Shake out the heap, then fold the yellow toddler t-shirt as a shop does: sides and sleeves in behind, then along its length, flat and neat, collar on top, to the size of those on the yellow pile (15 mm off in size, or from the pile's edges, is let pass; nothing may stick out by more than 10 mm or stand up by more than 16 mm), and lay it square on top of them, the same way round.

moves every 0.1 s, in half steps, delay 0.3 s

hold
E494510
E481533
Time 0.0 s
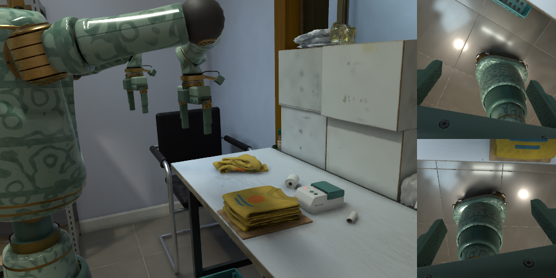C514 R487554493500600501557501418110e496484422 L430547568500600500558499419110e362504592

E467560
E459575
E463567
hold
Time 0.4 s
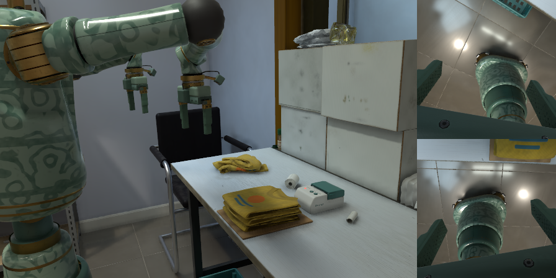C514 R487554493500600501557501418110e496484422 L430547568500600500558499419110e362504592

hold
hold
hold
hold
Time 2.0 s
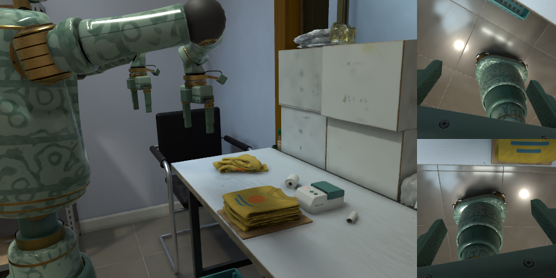C514 R489554495500600501556501417110e497484424 L433547571500600500557499418110e366504597

B523516487
B524517486
B525518485
B526518485
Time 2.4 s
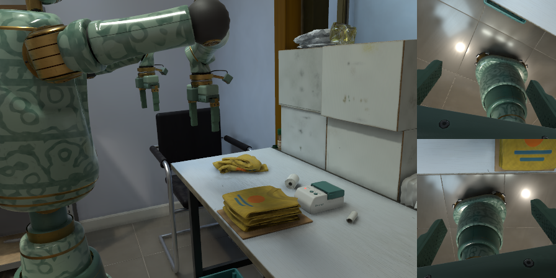C514 R494554501500600501553501415110e499484430 L441547579500600500554499416110e374504607

B527519485
B527519484
B528519484
B528519484
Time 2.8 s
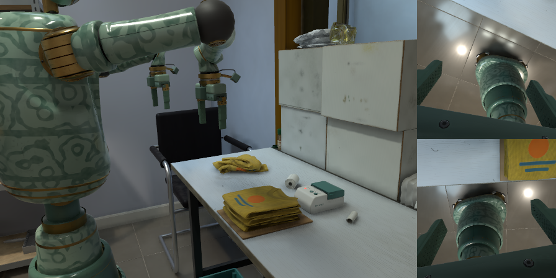C514 R500554508500600501549501413110e503484436 L451547588500600500550499413110e385504619

B527519484
B527519484
B526518485
B524517486
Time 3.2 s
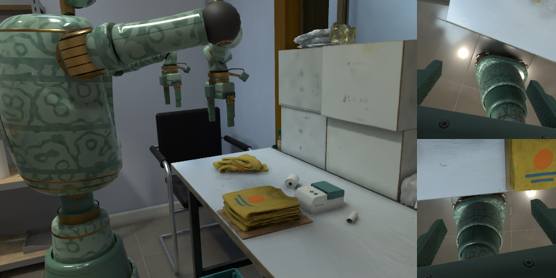C514 R508554516500600501545501411110e507484444 L462547598500600499546499411110e398504631

B522516487
B521515488
B520514489
B518513490
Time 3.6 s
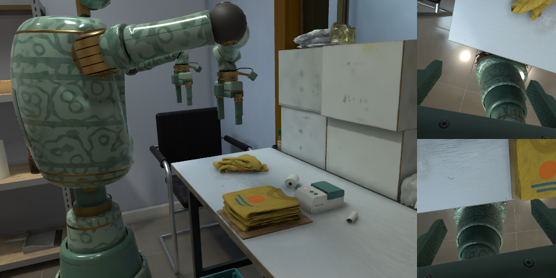C514 R515554522500600501541501409110e510484450 L473547607500600499542499409110e411504643

B515511491
R498498499 B513509493
B511507494
B508505495
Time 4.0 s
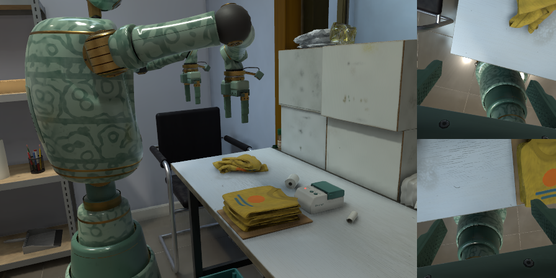C514 R521554527500600501538501407110e514484456 L482547613500600499539499408110e420504651

B505504497
hold
hold
L498498499
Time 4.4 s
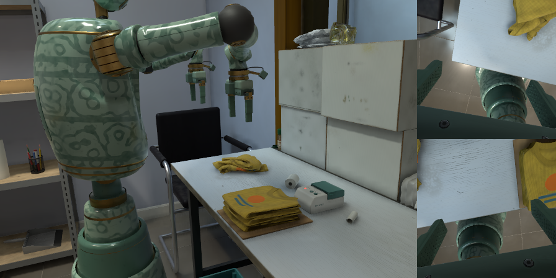C514 R524554530500600501536501407110e516484458 L487547616500600499537499407110e426504656

hold
hold
hold
hold
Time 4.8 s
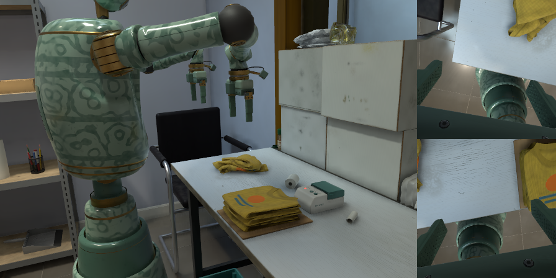C514 R524554530500600501536501407110e516484459 L487547617500600499537499407110e427504657

hold
R497500501
R494500504501502503500
R487500510504506506500
R480500518509510510500e500500500
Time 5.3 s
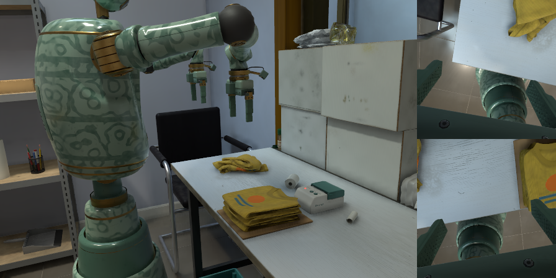C514 R524554530500600501536501407110e516484459 L487547617500600499537499407110e427504656

R472502523511512515500e500498504
R462500530512516518500e501502503
R455498538515520523500e502502507
R450494545517526528500e502504507
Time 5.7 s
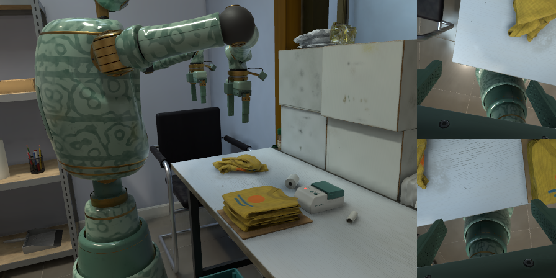C514 R521554533495600505531507405110e516484459 L487547617500600499537499407110e427504657

R446488550519532533500e502506507
R443482557520536538500e502506507
R440476565519542544500e502510505
R443468570517548550500e502510505
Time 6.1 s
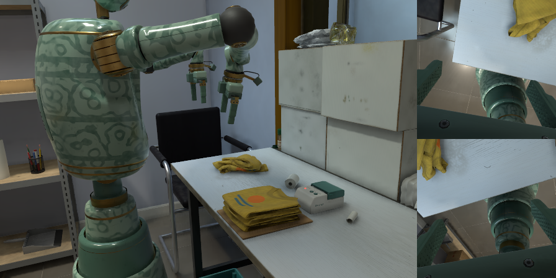C514 R511554542479596519512521403110e516484461 L487547617500600499537499407110e427504657

R448458574515552555500e503510510
R455448577513556559500e502508511
R464442581511562566500e502508511
R479438582508568572500e502510511
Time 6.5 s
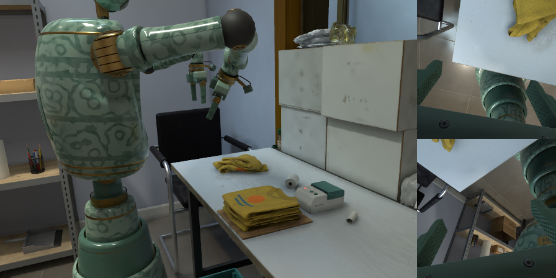C514 R499548556459581541471531409110e517486463 L487547617500600499537499407110e427504657

R494438581504570577500e503516510
R511440577498572583500e503518510
R530446572494574588500e502514511
R547458566492576591500e502514511
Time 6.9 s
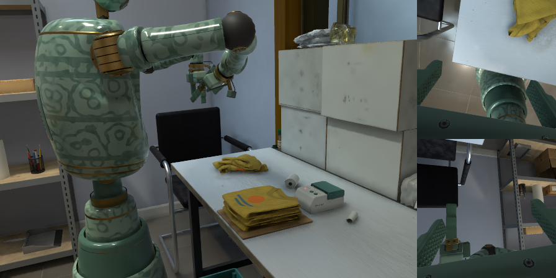C514 R493536573450554568423509437110e517487466 L487547617500600499537499407110e427504657

R562474556488578592500
R571494545484578595500
R576512532482578596500
R580526520480582602500
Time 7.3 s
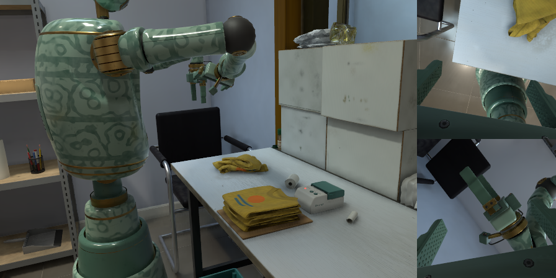C514 R501526588467530589415450486110e518489469 L487547617500600499537499407110e427504657

R577538506479584603500
R568554492477586603500
R554568478476586600500
R537576465476584594500
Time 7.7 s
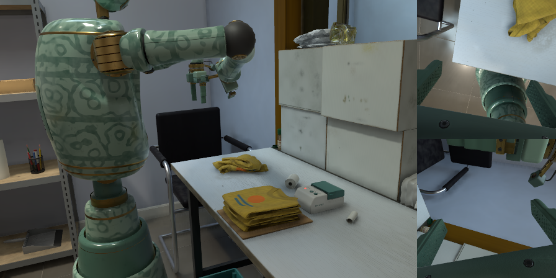C514 R517529594501531595475408531110e518492472 L487547617500600499537499407110e427504657

R519582452474584589500
R500578444471578579500
R486574437470574572500e499510514
R474568434469570563500e499512514
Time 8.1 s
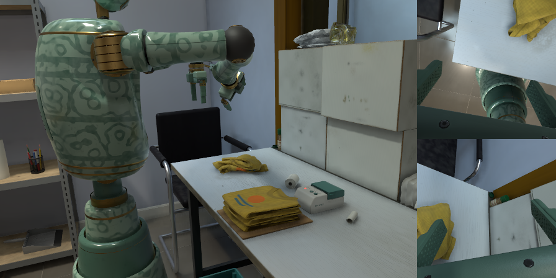C514 R527544588525557578561428532110e518494475 L487547617500600499537499407110e427504657

R466558433468566554500e499508514
R459548435467560547500e499506513
R456538438467552541500e499506514
R456528442469544535500e499504513
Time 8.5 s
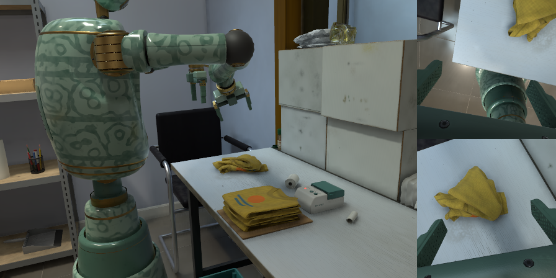C514 R523560575525584549596473498110e518496477 L487547617500600499537499407110e427504656

R458518447469540529500e499504513
R462512453472534521500e499504508
R467508459476528518500e499504508
R470506467482520514500e499502508
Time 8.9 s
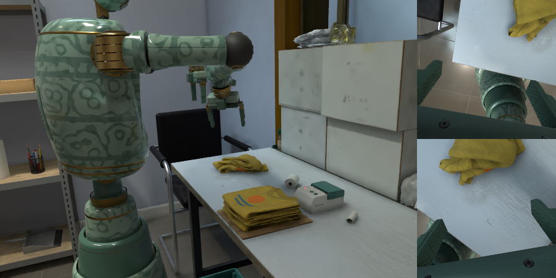C514 R514567562512597522593496465110e518498479 L487547617500600499537499407110e427504657

R478504474485516511500e500502506
R486500482489510506500e499502504
R491500490492506503500e499502502
R495498496
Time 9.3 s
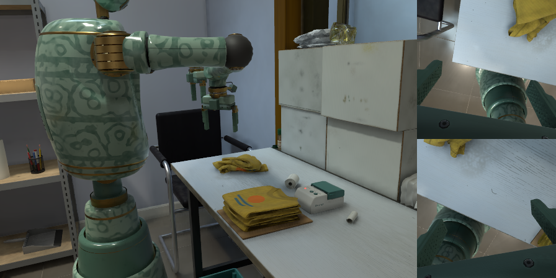C514 R507569554502600505585500448110e517499481 L487547617500600499537499407110e427504657

hold
hold
R498500499
L498500499500500500495
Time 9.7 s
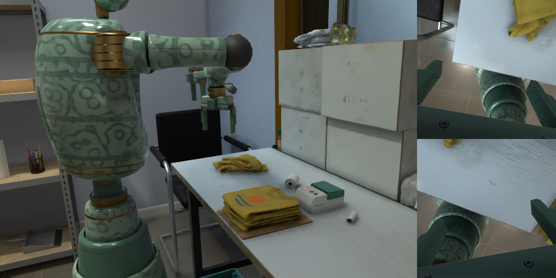C514 R506569552500600500583500444110e517499482 L487547617500600499537499407110e427504656

L501506498500502500500
L504514495500506500491
L509526488500512500500
L511540483500516500495
L515552478500520500500
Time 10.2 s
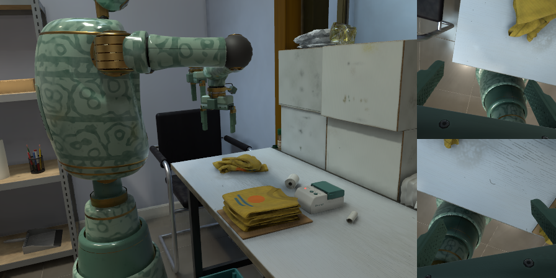C514 R505569552500600500583500444110e517499482 L487548617500600499536499407105e427505656

L518562475500524500495
L522568472501528498500
L524574471501530498495
L524576471500530500500
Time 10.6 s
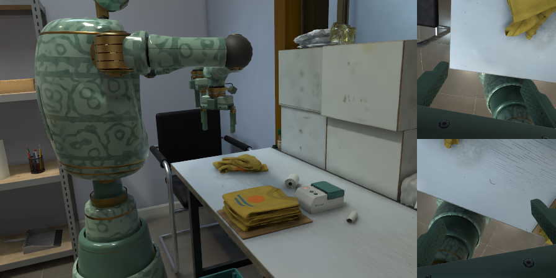C514 R506569552500600500583500444110e517499482 L490556613500600499526500403095e430510654

L523576468500530500495e516562463
L522574470501528498500
L522570472501528498495
L518560477501524498500
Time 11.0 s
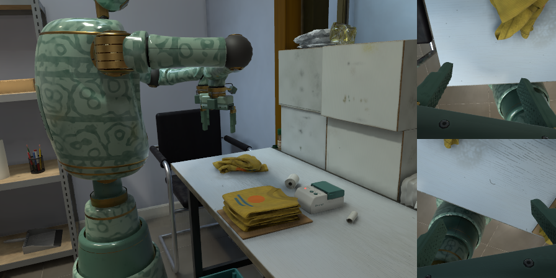C514 R506569552500600500583500444110e517499482 L495572608499600500504500400085e434521648

L514550480499520497495
L512536485499516497500
L508524490500510500500
L505512493
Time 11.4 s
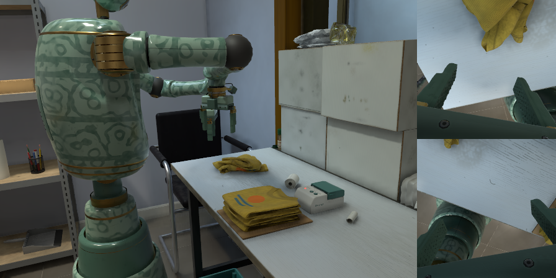C514 R506569552500600500583500444110e517499482 L499587602499600500484500401075e438532640

hold
hold
hold
hold
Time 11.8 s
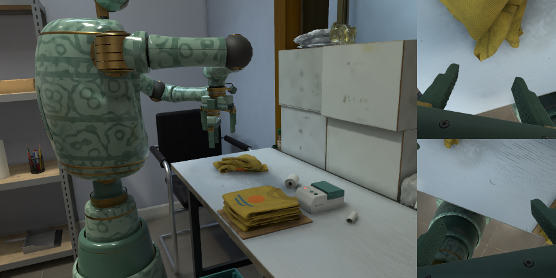C514 R506569552500600500583500444110e517499482 L501594599499600500476500403070e439536636

hold
L498498499
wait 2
L500512500
L500528500500500500497
L499546497
L499562497
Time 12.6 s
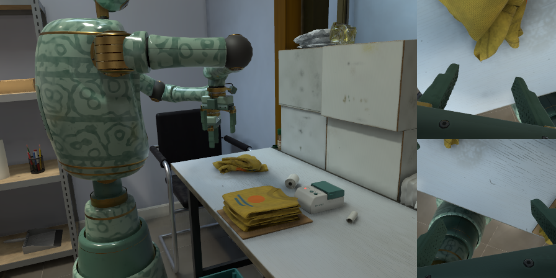C514 R506569552500600500583500444110e517499482 L501593599500600500476500403070e439536637

L500568500
L500566500
L501552498
L500536500501500498497
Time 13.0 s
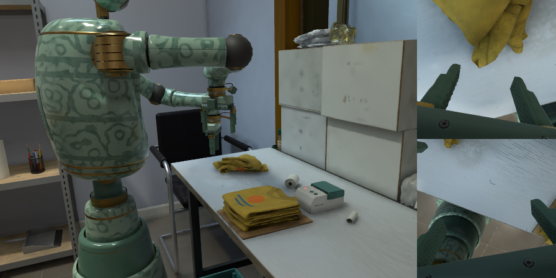C514 R506569552500600500583500444110e517499482 L501603599499600500476500403067e438540634

L500518500
hold
hold
L498498499
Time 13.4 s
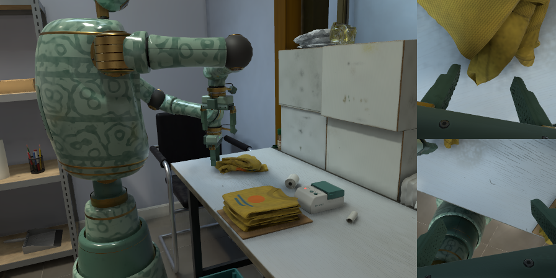C514 R506569552500600500583500444110e517499482 L502615599500600500476500403064e437545630

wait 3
L500500500
L500504500
L500508500
L498510499
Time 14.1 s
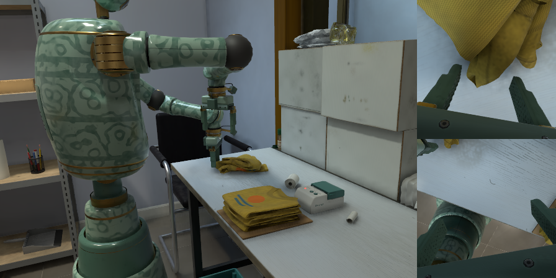C514 R506569552500600500583500444110e517499482 L502615599500600500476500403064e437545629

L498508499
L500508500
L500508500
L501508498
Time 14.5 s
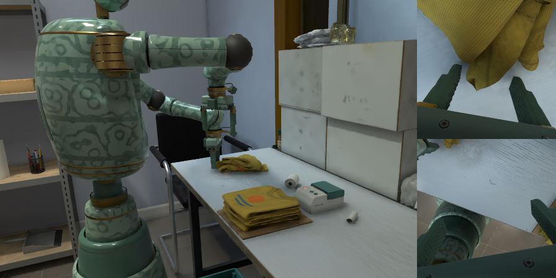C514 R506569552500600500583500444110e517499482 L502617599500600500476500403064e437545629

L501508498
L500508500
L500508500
L500508500
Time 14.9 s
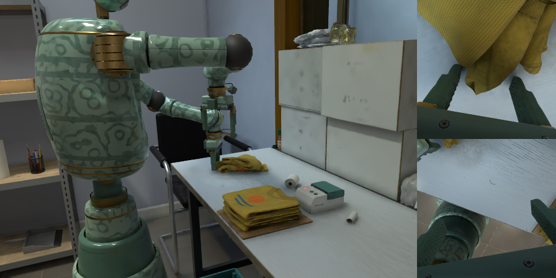C514 R506569552500600500583500444110e517499482 L502619599500600500476500403064e437546628

L500506500
L500500500
hold
hold
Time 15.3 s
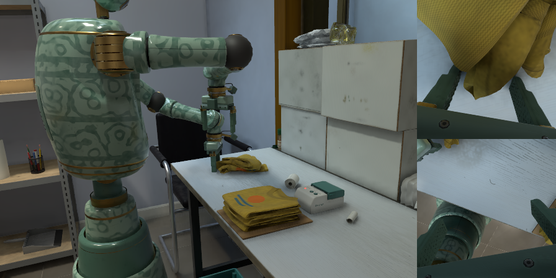C514 R506569552500600500583500444110e517499482 L502621599500600500476500403064e437547627

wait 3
L498498499500500500476
hold
L500498500
L500498500500500500487
hold
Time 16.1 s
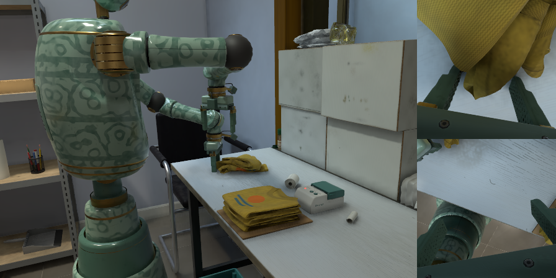C514 R506569552500600500583500444110e517499482 L502621599500600500476500403049e437547627

hold
hold
L500498500500500500490
L500498500500500500490
L498498499500500500496
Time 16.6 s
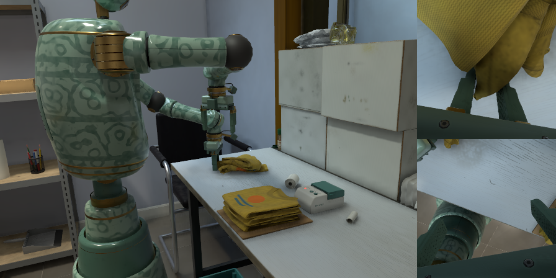C514 R506569552500600500583500444110e517499482 L502620599500600500476500403027e437547627

hold
hold
L500500500
L500500500500500500494
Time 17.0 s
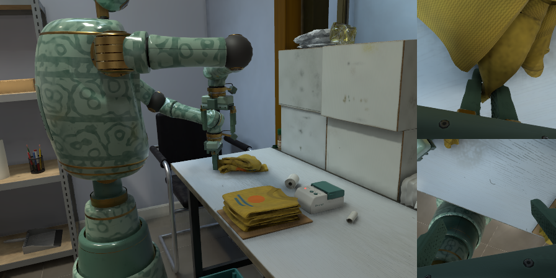C514 R506569552500600500583500444110e517499482 L502620599500600500476500403013e437547627

L500498500500500500494
hold
hold
hold
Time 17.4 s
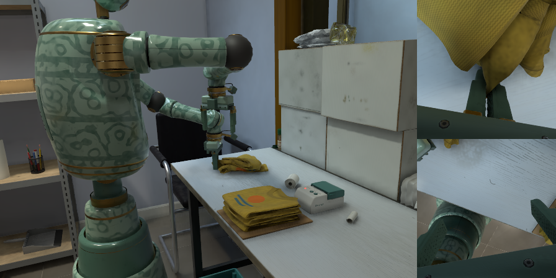C514 R506569552500600500583500444110e517499482 L502620599500600500476500403005e437547627

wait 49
L497494501500504500500
L494488504501508498500
L492478510501512498500
L488470515500516500500
L486464518500520500500
L484462519500522500500
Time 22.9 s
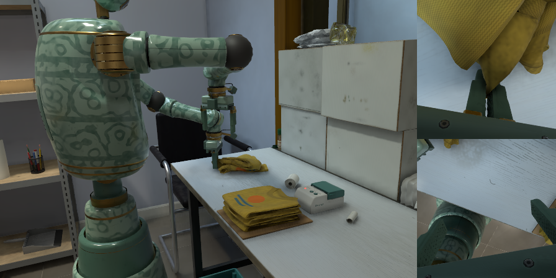C514 R506569552500600500583500444110e517499482 L501619600500600500473500404005e437546628

L483462521500522500500
L482464523500522500500
L481464527499524502500
L479466531499526502500
